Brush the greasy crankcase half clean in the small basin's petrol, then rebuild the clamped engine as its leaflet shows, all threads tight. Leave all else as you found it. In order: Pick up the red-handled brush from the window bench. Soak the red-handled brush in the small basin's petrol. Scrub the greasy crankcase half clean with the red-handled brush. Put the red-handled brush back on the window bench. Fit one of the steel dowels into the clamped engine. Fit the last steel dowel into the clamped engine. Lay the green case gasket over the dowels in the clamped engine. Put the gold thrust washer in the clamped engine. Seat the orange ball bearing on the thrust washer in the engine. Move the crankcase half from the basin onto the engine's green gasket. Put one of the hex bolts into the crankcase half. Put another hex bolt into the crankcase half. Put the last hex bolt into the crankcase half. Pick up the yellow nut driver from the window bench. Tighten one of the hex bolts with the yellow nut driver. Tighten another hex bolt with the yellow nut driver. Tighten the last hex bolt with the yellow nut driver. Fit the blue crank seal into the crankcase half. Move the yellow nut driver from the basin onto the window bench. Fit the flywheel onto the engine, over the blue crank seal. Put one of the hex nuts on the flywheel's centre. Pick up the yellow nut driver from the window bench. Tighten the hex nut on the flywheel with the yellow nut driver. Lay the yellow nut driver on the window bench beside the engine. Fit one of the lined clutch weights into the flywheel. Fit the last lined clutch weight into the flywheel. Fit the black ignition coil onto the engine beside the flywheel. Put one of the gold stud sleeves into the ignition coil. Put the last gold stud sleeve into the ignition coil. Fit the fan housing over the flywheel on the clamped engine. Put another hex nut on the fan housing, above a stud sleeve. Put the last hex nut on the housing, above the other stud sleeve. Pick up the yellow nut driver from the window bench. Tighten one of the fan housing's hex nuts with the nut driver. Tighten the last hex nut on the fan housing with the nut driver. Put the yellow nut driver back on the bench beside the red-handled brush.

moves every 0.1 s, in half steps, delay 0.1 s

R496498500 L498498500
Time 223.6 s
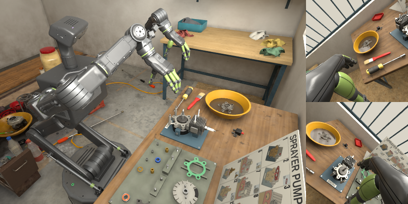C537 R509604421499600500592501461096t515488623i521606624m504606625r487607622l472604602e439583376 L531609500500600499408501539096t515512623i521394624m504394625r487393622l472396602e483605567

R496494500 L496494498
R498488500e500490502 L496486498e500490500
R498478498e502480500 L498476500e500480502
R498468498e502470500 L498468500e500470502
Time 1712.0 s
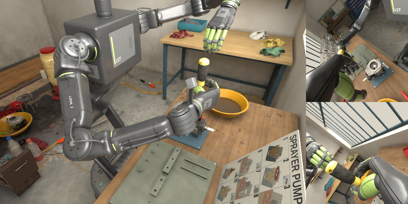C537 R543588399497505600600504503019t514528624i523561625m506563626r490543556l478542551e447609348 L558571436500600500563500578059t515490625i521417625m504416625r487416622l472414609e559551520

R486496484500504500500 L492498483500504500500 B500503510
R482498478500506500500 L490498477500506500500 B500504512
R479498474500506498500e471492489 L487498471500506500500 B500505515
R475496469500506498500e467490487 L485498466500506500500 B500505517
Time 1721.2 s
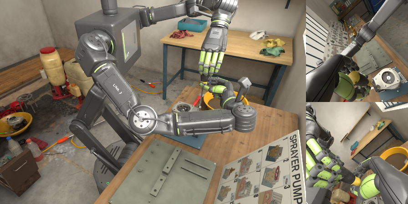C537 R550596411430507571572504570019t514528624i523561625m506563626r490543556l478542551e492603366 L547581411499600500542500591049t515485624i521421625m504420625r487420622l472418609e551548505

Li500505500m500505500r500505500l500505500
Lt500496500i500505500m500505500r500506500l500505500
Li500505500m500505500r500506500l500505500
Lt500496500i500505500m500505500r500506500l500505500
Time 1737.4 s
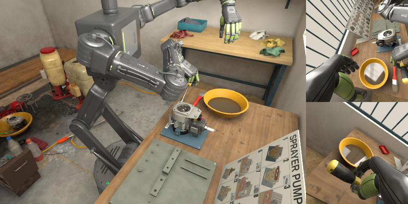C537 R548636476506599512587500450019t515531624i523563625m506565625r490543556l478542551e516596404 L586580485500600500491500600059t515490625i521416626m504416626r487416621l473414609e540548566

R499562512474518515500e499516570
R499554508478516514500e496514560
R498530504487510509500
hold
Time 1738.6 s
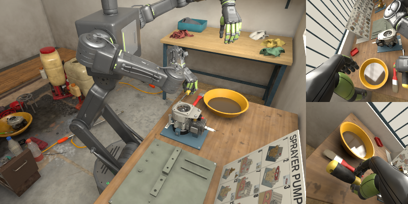C537 R548649477495600493579500439019t515530624i523563625m506565625r490543556l478542551e517599420 L586580485500600500491500600059t515490625i521416626m504416626r487416621l473414609e540548565

hold
hold
R494504503500496500500
R489512509500492500500
R487516511500492500500
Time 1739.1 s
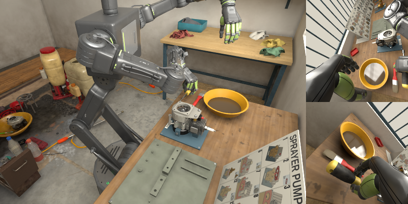C537 R547650478495600493580500440019t515530624i523563625m506565625r490543556l478542551e516599420 L586580485500600500491500600059t515490625i521416626m504416626r487416621l473414609e540548565

R489516509500494500500
R491516505500496500500
R494516501500496500500e491516505
R496512500e488520501
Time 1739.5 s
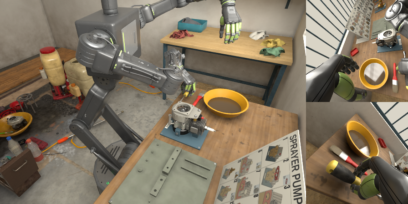C537 R545654480495600493583500444019t515530624i523563625m506565625r490543556l478542551e516601421 L586580485500600500491500600059t515490625i521416626m504416626r487416621l473414609e540548565

R498506498e490518501
hold
hold
hold
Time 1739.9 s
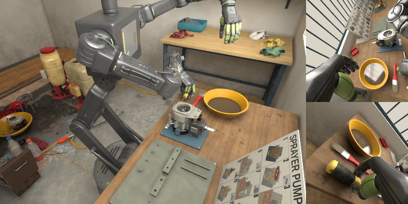C537 R545656480495600493583500445019t515530624i523563625m506565625r490543556l478542551e514605421 L586580485500600500491500600059t515490625i521416626m504416626r487416621l473414609e540548565

R496500500
R496502500
R498502500
R498502500
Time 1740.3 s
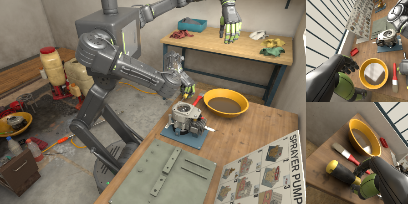C537 R545657480495600493583500445019t515530624i523563625m506565625r490543556l478542551e513605421 L586580485500600500491500600059t515490625i521416626m504416626r487416621l473414609e540548565

hold
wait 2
R498498498
R498500498
Ri499488496
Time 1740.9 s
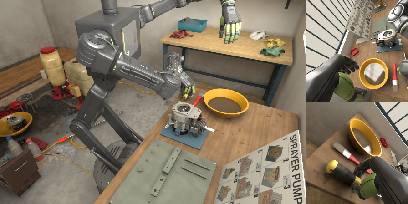C537 R545657480495600493583500445019t515530624i523563625m506565625r490543556l478542551e513605422 L586580485500600500491500600059t515490625i521416626m504416626r487416621l473414609e540548565

hold
hold
R498500500
R498502500
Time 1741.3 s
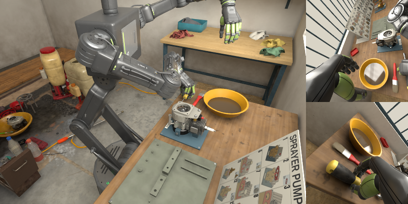C537 R545658480495600493583500445019t515530624i524562625m506565625r490543556l478542551e513606421 L586580485500600500491500600059t515490625i521416626m504416626r487416621l473414609e540548565

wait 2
R496500498t501514496i499494498m499493497
R496498498t500499500i500499500m500499500
Rt500498500i500502500m500502500
Rt500497500i500504500m500504500
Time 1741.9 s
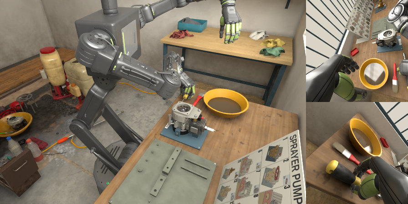C537 R545658480495600493583500445020t514529624i524563625m506565625r490543556l478542551e513606421 L586580485500600500491500600059t515490625i521416626m504416626r487416621l473414609e540548565

Rt500492500i500509500m500509500r500499502l500499501
Rt500492500i500508500m500507500r500498504l501498505
Rt501495500m500503500r500499503l500499504
Rr500499506 L498498498
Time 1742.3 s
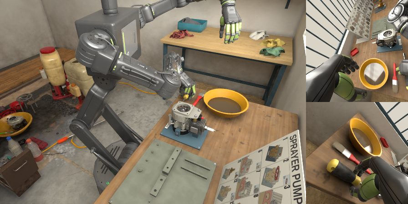C537 R545658480495600492583500445033t514523624i524570625m506572625r490542557l478541551e513606421 L586580485500600500491500600059t515490625i521416626m504416626r487416621l473414609e540548565

Rl501499504
Rr500499505l501499504
Rr500500502l501499504
R498492500r500500501
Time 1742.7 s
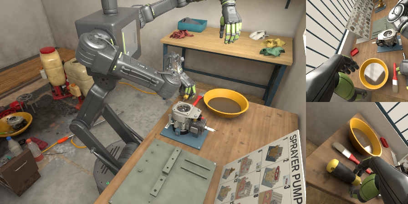C537 R545658480495600492583500445038t515520624i524573625m506573625r490540564l479539558e513606421 L586580485500600500491500600059t515490625i521416626m504416626r487416621l473414609e540548565

R498488500r500500501l500500501
R498482500
R498478498
R498474498
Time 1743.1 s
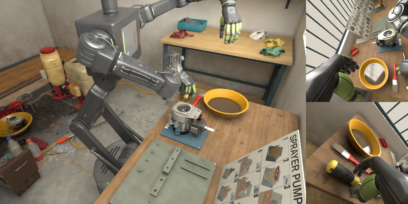C537 R545656480495600492583500445038t515520624i524573625m506573625r490540566l479539560e513605421 L586580485500600500491500600059t515490625i521416626m504416626r487416621l473414609e540548565

R496468498
R496462500
R498460498e512476501
R498462498e516466500
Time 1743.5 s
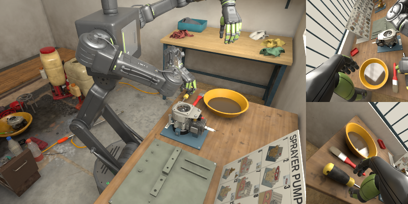C537 R545649480495600492583500445038t515520624i524573625m506573625r490540566l479539560e515603421 L586580485500600500491500600059t515490625i521416626m504416626r487416621l473414609e540548565

R498468498e516464498
R498480498e510478501
Re504490502
hold
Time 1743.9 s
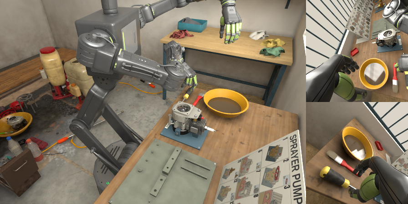C537 R545643480495600493584500445038t515520624i524573625m506573625r490540566l479539560e518596421 L586580485500600500491500600059t515490625i521416626m504416626r487416621l473414609e540548565

hold
R501486472502494500500t500494500i500507500m500507500
R506472442502486498500t500482500i500519500m500519500
R510462419502480498500t500476500i500524500m500524500e506466404
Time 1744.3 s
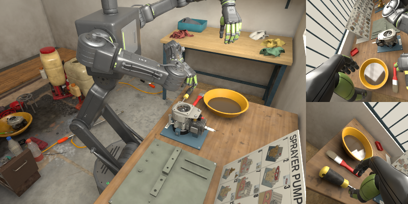C537 R545642478495600493585500447041t515519624i524575625m506575625r490540566l479539560e518595418 L586580485500600500491500600059t515490625i521416626m504416626r487416621l473414609e540548565

R512456407502476500500i500518500e505434390
R510454405502474500500e496414383
R504454406502474500500t500497500e478426383
R498454405502476500500e460446383
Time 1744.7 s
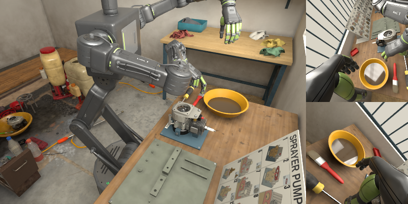C537 R548633458498600494593499462089t515495624i524599625m506599625r490540566l479539560e518583394 L586580485500600500491500600059t515490625i521416626m504416626r487416621l473414609e540548565

R494452405504476500500e443458386
R486452406504474500500e429462388
R477452407502474500500e416478395
R471452411502474500500
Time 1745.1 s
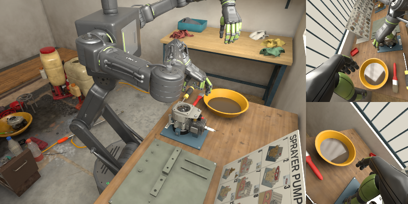C537 R548623438500600496598499481090t515494624i524600625m506599625r490540566l479539560e506572368 L586580485500600500491500600059t515490625i521416626m504416626r487416621l473414609e540548566

R465454412504472502500
R456454415504474502500
R448454418502474500500
R444454422502474500500
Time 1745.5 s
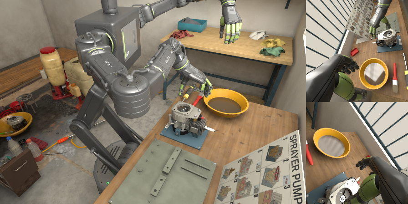C537 R540613418501600498600499502090t515494624i524600625m506599625r490540566l479539560e482568348 L586580485500600500491500600059t515490625i521416626m504416626r487416621l473414609e540548566

R439454425504474502500
R437456427504474502500
R439458431504476502500
R446464442502480502500
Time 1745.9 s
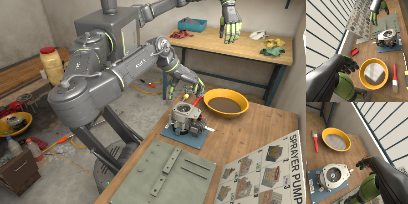C537 R528603401502600500598498522090t515494624i524600625m506599625r490540566l479539560e452564339 L586580485500600500491500600059t515490625i521416626m504416626r487416621l473414609e540548566

R456472455502484502500
R476484477
R492494495
hold
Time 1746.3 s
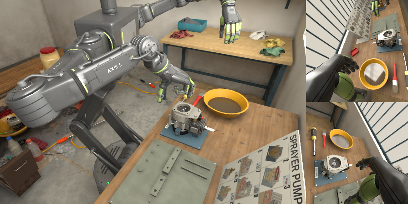C537 R518596391502600501594498533090t515494624i524600625m506599625r490540566l479539560e434564339 L586580484500600500491500600059t515490625i521416626m504416626r487416621l473414609e540548565

hold
hold
hold
hold
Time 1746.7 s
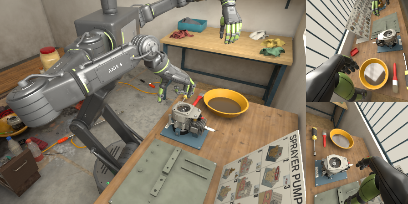C537 R519597391501600501594499533090t515494624i524600625m506599625r490540566l479539560e434564339 L586580485500600500491500600059t515490625i521416626m504416626r487416621l473414609e540548565

hold
R498500502500498500500
hold
hold
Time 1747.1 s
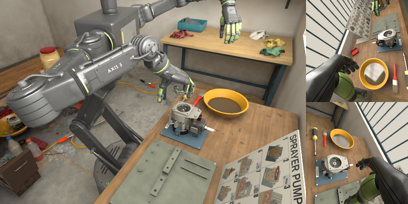C537 R519597391501600501594499534090t515494624i524600625m506599625r490540566l479539560e434564339 L586580485500600500491500600059t515490625i521416626m504416626r487416621l473414609e540548565

hold
hold
hold
hold
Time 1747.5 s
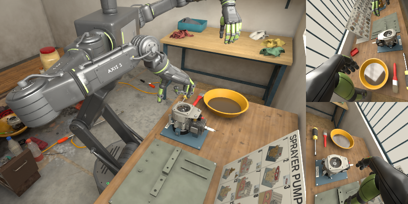C537 R518597391501600501594499534090t515494624i524600625m506599625r490540566l479539560e434564339 L586580485500600500491500600059t515490625i521416626m504416626r487416621l473414609e540548565

hold
hold
hold
hold
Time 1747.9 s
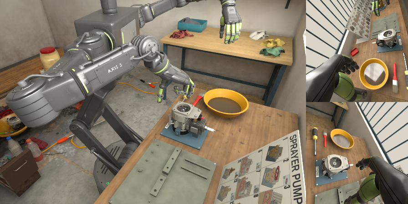C537 R519597391501600501594499534090t515494624i524600625m506599625r490540566l479539560e434564339 L586580485500600500491500600059t515490625i521416626m504416626r487416621l473414609e540548565

done
